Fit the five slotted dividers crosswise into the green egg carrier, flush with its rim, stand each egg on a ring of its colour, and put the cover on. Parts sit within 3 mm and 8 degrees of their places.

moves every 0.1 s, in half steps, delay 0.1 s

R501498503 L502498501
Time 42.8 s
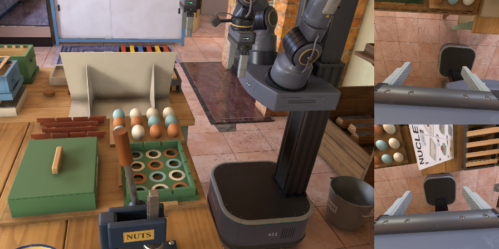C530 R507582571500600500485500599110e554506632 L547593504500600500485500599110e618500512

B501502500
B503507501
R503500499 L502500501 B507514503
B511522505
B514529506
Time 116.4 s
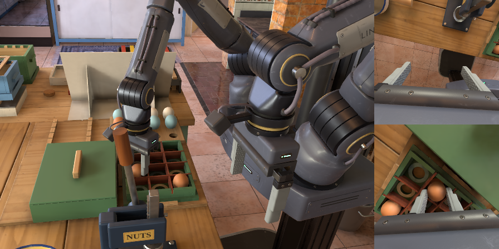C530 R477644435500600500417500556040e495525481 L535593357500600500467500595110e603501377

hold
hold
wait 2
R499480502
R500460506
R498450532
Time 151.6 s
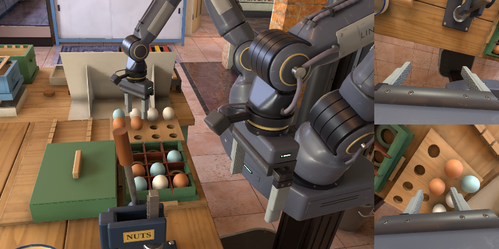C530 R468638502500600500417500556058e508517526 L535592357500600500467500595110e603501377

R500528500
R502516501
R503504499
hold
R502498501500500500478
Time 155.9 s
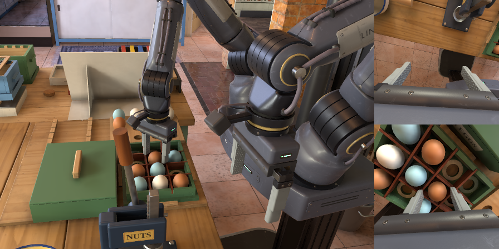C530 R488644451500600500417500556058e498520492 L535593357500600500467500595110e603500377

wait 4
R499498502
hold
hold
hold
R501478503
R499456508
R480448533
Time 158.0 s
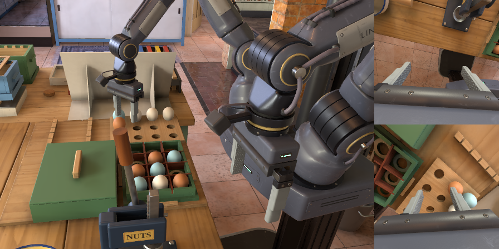C530 R458634493500600499417500556058e503520524 L535592357500600500467500595110e603500377

R476520536
R489514515
hold
hold
hold
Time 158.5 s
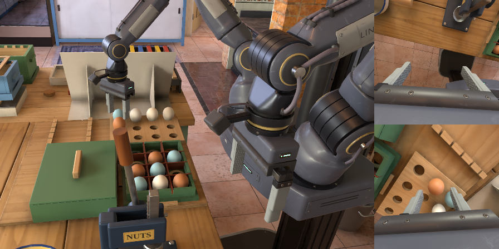C530 R453637500500600500417500556058e501523526 L535592357500600500467500595110e603500377

hold
hold
R503498499
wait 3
R503514499
R503528499
R503532499
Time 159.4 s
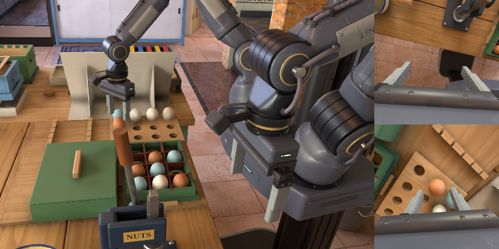C530 R453640499500600500417500556058e500524526 L535592357500600500467500595110e603500377

R502526501
R502514501500500500500
R502504501
hold
R502498501500500500478
hold
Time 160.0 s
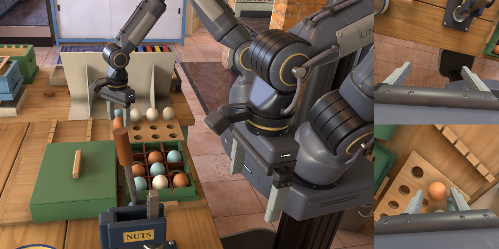C530 R453644499500600500417500556058e498526525 L535592357500600500467500595110e603500377

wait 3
R503500499
hold
hold
R503476499
R505450498
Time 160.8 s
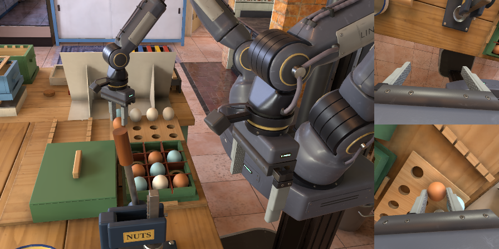C530 R453644499500600500417500556040e498526525 L535592357500600500467500595110e603500377

R521428487
R545420471
R569442453
R587474443
R596492436e528474484
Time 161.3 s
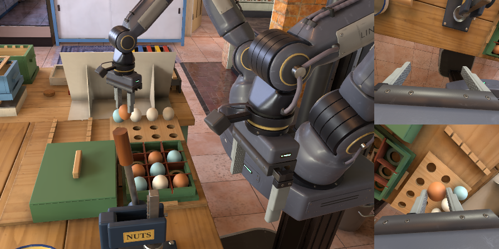C530 R461628494500600500417500556040e509515524 L535592357500600500467500595110e603500377

R596498436
R597500434
R596500436
R594508440
R586518445
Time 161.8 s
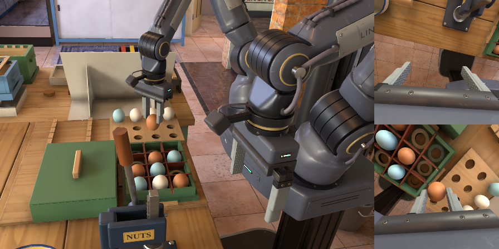C530 R486628476500600500417500556040e515509518 L535592357500600500467500595110e603500377

R560532460
R529536482
R511524494
hold
R502498501
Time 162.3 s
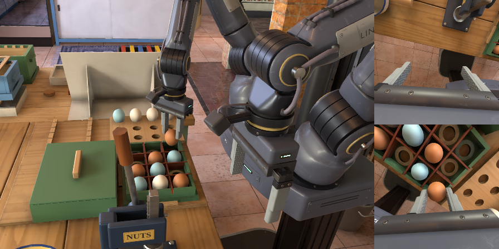C530 R499635468500600500417500556040e510510509 L535593357500600500467500595110e603500377

hold
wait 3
R501500503
R499500502
hold
hold
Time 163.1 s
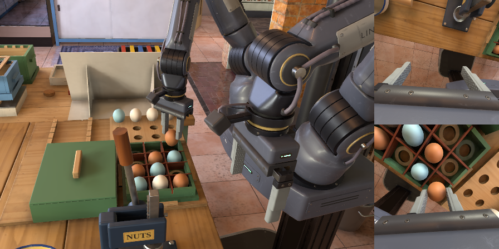C530 R499635468500600500417500556040e510510509 L535593357500600500467500595110e603500377

hold
R501512503
R501526503
R502534501
R503534499
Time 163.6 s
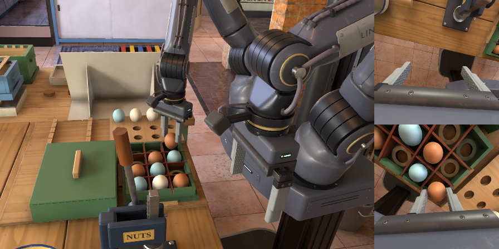C530 R498638468500600500417500556040e508512507 L535593357500600500467500595110e603500377

R502530501
R501520503500500500518
R501508503
R502502501
hold
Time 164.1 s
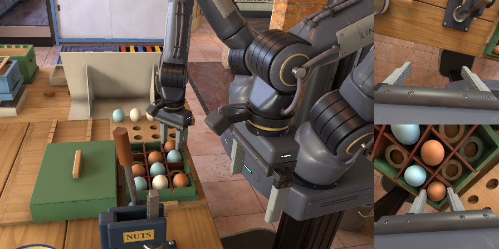C530 R499644468500600500417500556051e503515502 L535593357500600500467500595110e603500377

hold
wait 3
R502478501
R501458507
R499450534
R496454566
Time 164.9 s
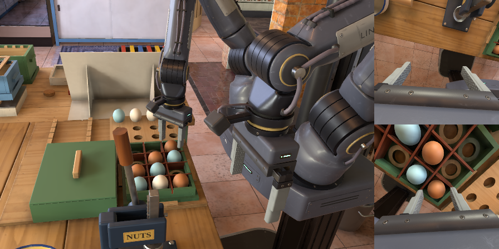C530 R499639469500600500417500556058e509511509 L535593357500600500467500595110e603500377

R493468590
R492484603
R493496605
R493498605
R492498607
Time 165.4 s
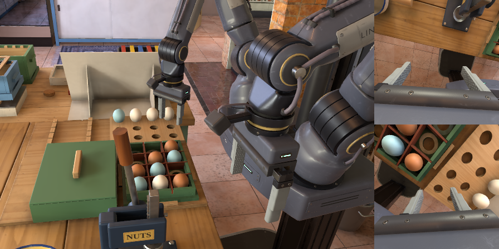C530 R497633491500600499417501556058e521507523 L535593357500600500467500595110e603500377

R492500607
R491504605
R492510592
R495516569
R499520539
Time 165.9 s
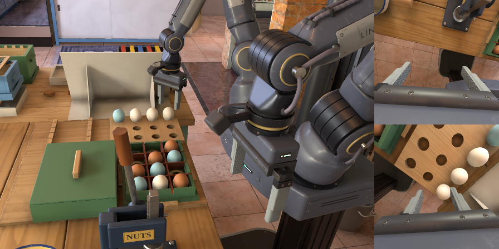C530 R494634518500600499417501556058e529507530 L535592357500600500467500595110e603500377

R499514517
hold
R502498501
hold
hold
hold
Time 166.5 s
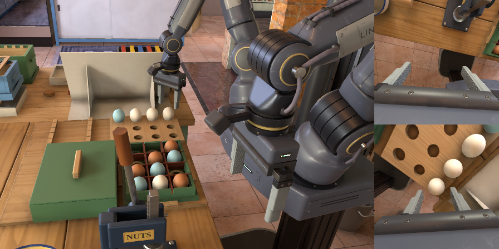C530 R494637523500600500417500556058e527508532 L535592357500600500467500595110e603500377

R501514498
R501526498
R500532500
R502526501
R502516501
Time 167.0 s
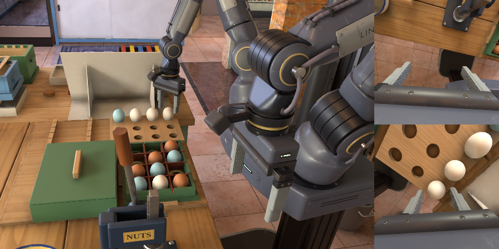C530 R494642523500600500417500556058e522511533 L535592357500600500467500595110e603500377

hold
hold
R502498501499500502479
hold
R503498499500500500500
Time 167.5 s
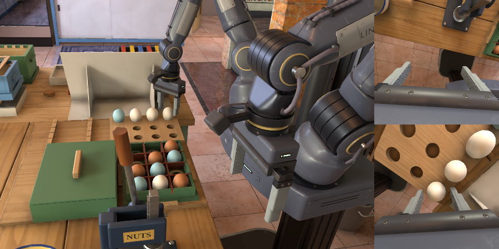C530 R494644523500600500417500556058e520512533 L535592357500600500467500595110e603500377

hold
hold
hold
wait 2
R502478501
R501456498
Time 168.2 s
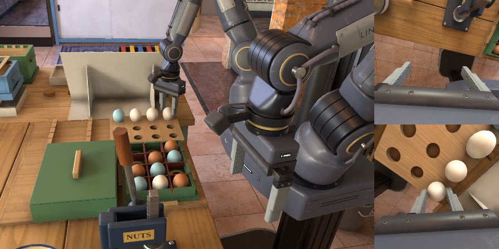C530 R494643523500600500417500556040e520512533 L535592357500600500467500595110e603500377

R505432483
R507424462
R511442431
R512470408
R514490398
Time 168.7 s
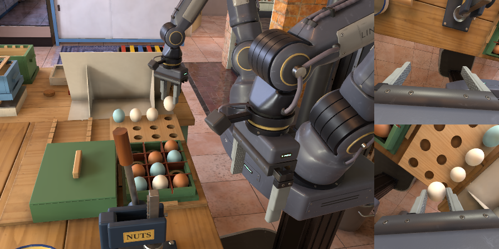C530 R495628512500600500417500556040e535504528 L535592357500600500467500594110e603500377

R514496393
R516500394e456510486
R514500393
R514500393
R515498396
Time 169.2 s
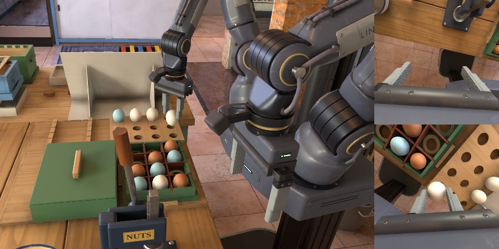C530 R499628482500600500417500556040e523506522 L535592357500600500467500595110e603501377

R515498391
R514500393
R514500393
R515502396
R515510402
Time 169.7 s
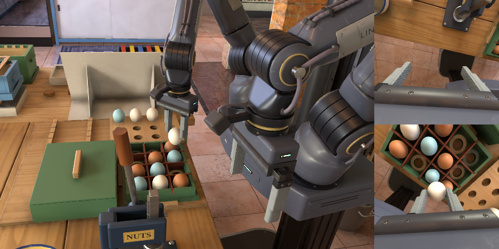C530 R502628456500600500417500556040e512509508 L535593357500600500467500595110e603501377

R514522410
R509530443e467528439
R506532476e474522463
R502520494e485514483
R500506500
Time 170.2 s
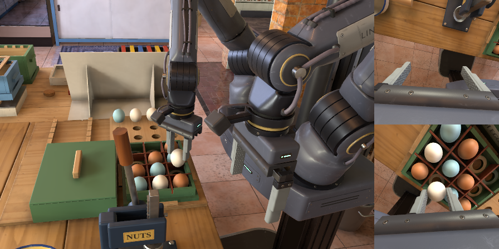C530 R504634440500600500417500556040e502515491 L535592357500600500467500595110e603500377

hold
hold
R501512503
R501526503
R501534503
R502536501
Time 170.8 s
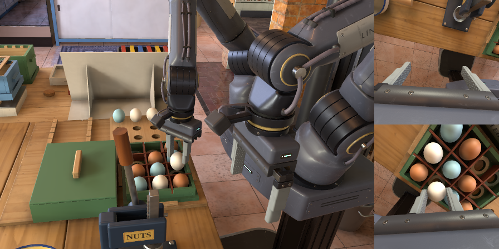C530 R504637440500600500417500556040e501517489 L535593357500600500467500595110e603500377

R502528501
R501518503500500500518
R501508503
hold
hold
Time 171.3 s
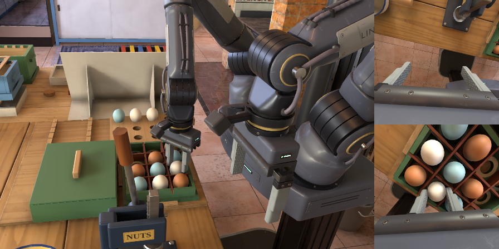C530 R504644440500600500417500556040e498520484 L535593357500600500467500595110e603500377

hold
hold
hold
hold
R501478503
R499456508
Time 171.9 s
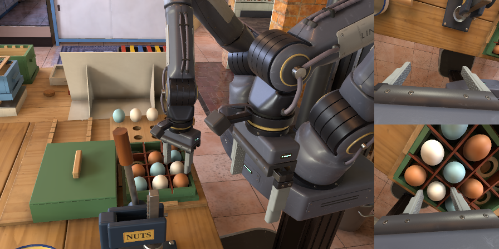C530 R504644440500600500417500556058e499519485 L535593357500600500467500595110e603500377

R491448537
R479454571
R471470596
R468486608
R468496608
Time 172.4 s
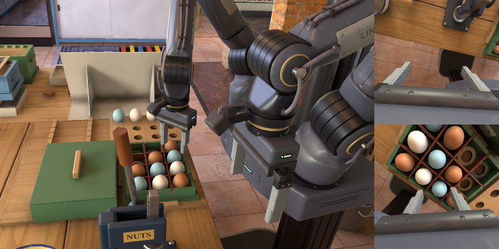C530 R500633453500600500417500556058e505513501 L535593357500600500467500595110e603500377

R467498610
R468498608
R469500606
R468500608
R466498607
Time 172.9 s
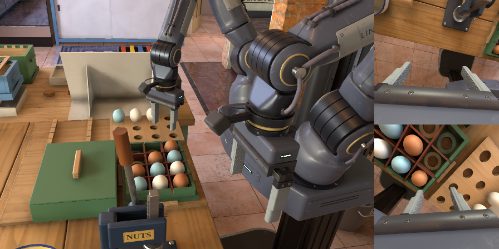C530 R491633484501600499417501556058e516510523 L535593357500600500467500595110e603500377

R465498609
R467500610
R469504606
R471508596
R480516570e497516527
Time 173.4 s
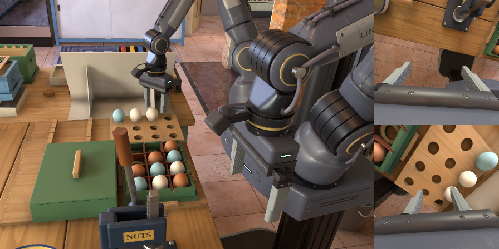C530 R482633510500600499417501556058e522510531 L535592357500600500467500595110e603500377

R488520545
R497512518
R500504504
hold
hold
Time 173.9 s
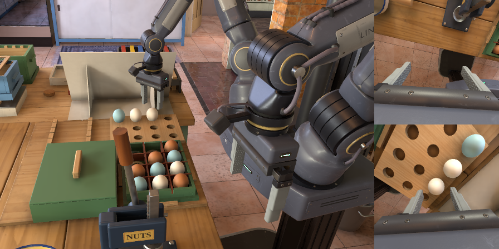C530 R479637520500600500417500556058e520513535 L535592357500600500467500595110e603501377

hold
hold
R503498499
hold
R503498499
R503498499
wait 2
R502512501
R502526501
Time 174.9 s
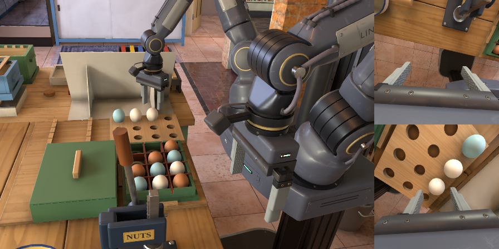C530 R479637520500600500417500556058e520513535 L535592357500600500467500595110e603501377

R503532499
R501526498
R503516499
hold
hold
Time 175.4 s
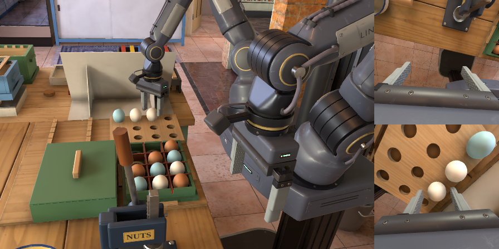C530 R479643520500600500417500556058e515517535 L535592357500600500467500595110e603501377

R502498501499500502478
hold
hold
hold
hold
